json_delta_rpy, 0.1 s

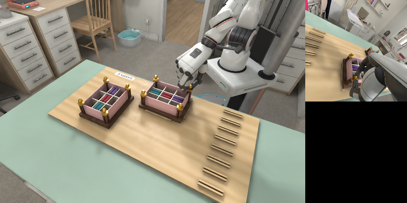R 478 205 94, 1 -1 -100, 98 21 1, 3, tips 25 48 154, 26 82 157, 9 64 89, -14 61 79, -29 52 83. Camera 853 740 632, -25 -67 -70, -94 35 1

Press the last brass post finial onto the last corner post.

{"arm": {"grip": 0.00}}
